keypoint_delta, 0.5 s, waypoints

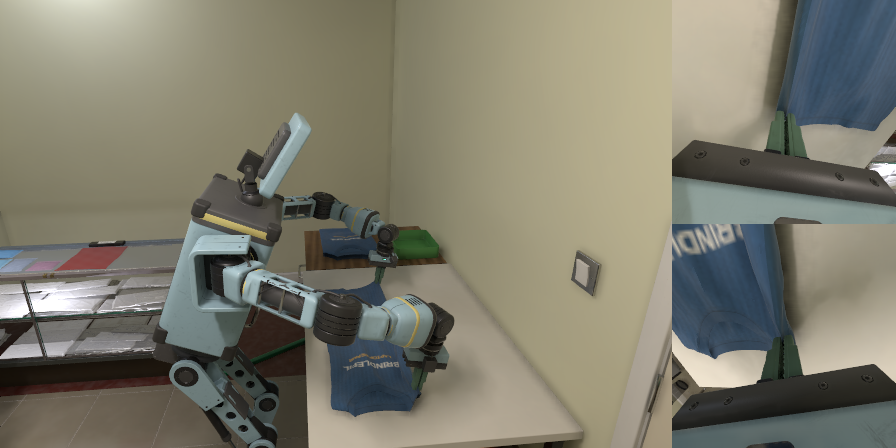R 212 823 951, -19 98 -2, 98 19 11, 3. L 161 823 1567, -19 98 -3, -98 -19 -10, 2. Base. Camera 875, 0 34 94, 100 1 0

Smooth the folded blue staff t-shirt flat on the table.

R530522503504500501495498500 L529521502504502501495500500 B500500500
